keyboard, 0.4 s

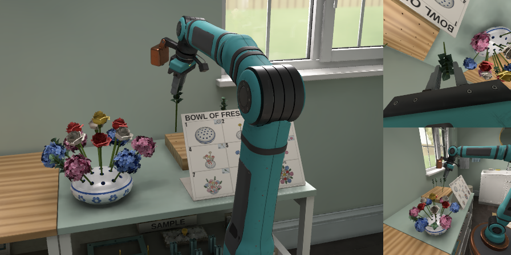R -55 314 1440, -25 92 32, -48 17 -86, 29. Base. Camera 1423, 0 30 95, 100 1 0

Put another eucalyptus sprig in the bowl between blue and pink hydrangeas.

> a31 r11 s91 i4 j1 x4
